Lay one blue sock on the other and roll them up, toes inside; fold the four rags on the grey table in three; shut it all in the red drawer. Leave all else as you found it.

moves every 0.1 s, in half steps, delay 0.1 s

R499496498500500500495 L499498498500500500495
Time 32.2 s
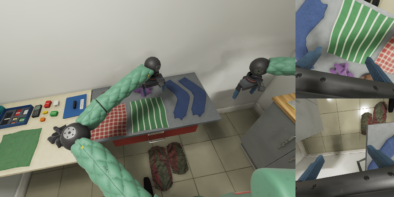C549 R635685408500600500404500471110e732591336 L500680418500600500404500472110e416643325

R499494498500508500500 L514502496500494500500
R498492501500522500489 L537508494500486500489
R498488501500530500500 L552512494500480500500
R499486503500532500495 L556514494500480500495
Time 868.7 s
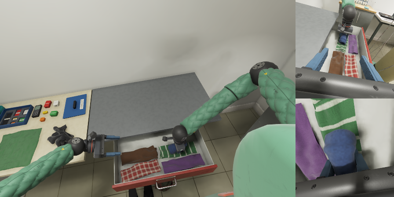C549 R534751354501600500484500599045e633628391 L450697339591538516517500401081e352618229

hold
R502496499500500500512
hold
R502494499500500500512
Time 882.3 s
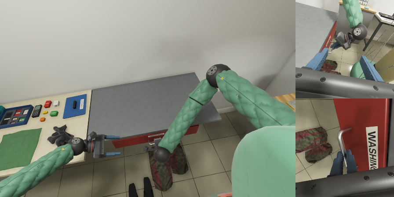C549 R500750366489575565487434574010e582629393 L450697339591538516517500401081e352618229

R501494519
R501494519
R501494519
R501494519
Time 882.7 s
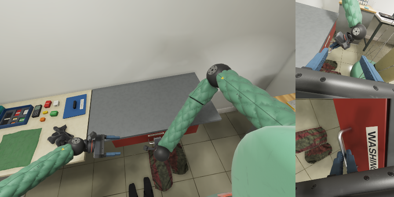C549 R500750367489575565487434574010e583629393 L450697339591538516517500401081e352618229

R501494519
R501494519
R501494519
R501492519
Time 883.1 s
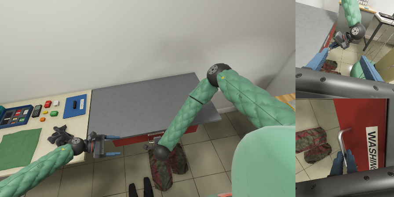C549 R500750368489575565487434574010e583628393 L450697339591538516517500401081e352618229

R501492519
R500492522
R499492524
R502496499501500502500
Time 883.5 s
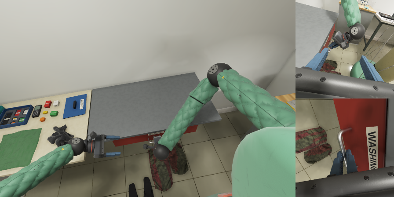C549 R500750369489576564487435575010e583628393 L450697339591538516517500401081e352618229

R503496501504502502500
hold
hold
hold
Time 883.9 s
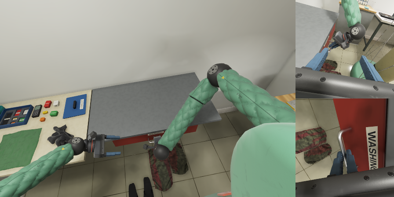C549 R500750369489575565487434574010e583629393 L450697339591538516517500401081e352618229

hold
R503494501504504502500
R503492501504504502503
hold
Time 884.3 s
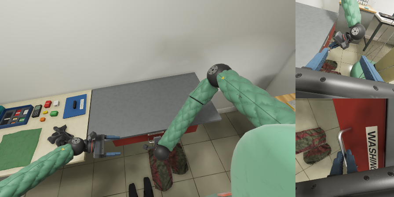C549 R500750369489575566488433574010e583629393 L450697339591538516517500401081e352618229

R503492501501504502510
R503494498500502500500
R502496496500502500506
hold
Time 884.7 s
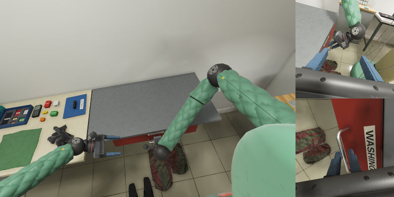C549 R500749369489574566489433574026e583629393 L450697339591538516517500401081e352618229

R501496497
R502490492
R503482486 L502494496
R505480482
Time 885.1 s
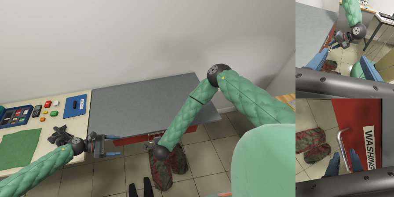C549 R500748368490574566490433574026e583629393 L450697339591538516517500401081e352618229

R505478482 L502494496500500500503
R505480482 L502494496
R503480483 L502494496
R505480482e488490501 L502494496
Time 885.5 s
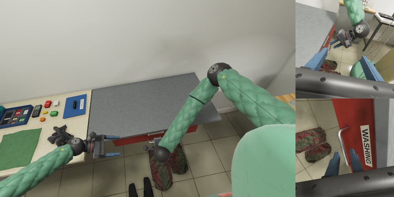C549 R501744364490574566490433574026e583628393 L450696338591537516517500401084e352618228

R508478483500500500511e491488501 L501494494500500500504
R513468477496500498500 L502492492
R523458470491500497522 L502490489500500500504
R529454468487500499500 L502488489
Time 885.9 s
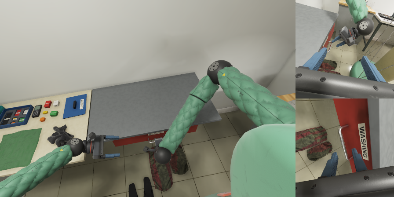C549 R503738359490576564489435575046e583625394 L450696337591537516517500401092e352617227

R529452468487500499511 L501488490501500502504
R528454469489500498500 L501488490
R528456469489500498511e522468507 L499488488500500500504
R527454468487500499500 L499488488
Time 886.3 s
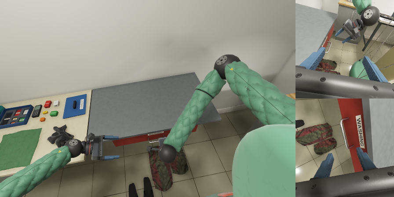C549 R509728353491582557488442581069e590619396 L450694335591538516517501401100e351616224

R528452469487500499510 L499488488500500500503
R534454479486500497500 L502488489
R538452492483500497510 L504486488
R538454496482500498500e560452503 L503486486
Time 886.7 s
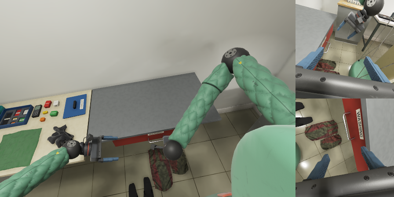C549 R515718347492587548487451586089e598611397 L449691333591538516517501401103e351614222

R539454498483500497510e559450502 L503486486500500500505
R538452496483500497500e562452499 L503486486
R537452494482500498510e563452497 L503486486
R538456496482500498500e560454493 L501486487e501502502
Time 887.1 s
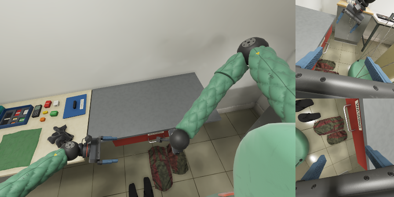C549 R523708347494593536486464592109e612601398 L450689330591538516517501401108e351612219

R534458497484500498500 L502486489
R522472497 L503490493
R509488499 L502494496
hold
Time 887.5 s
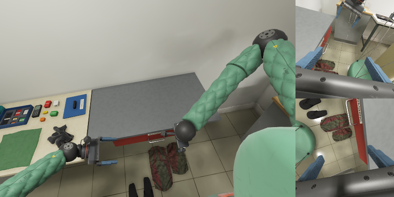C549 R529701346495596528485472595110e624592396 L450687328591538516517501402108e351611216

hold
hold
hold
hold
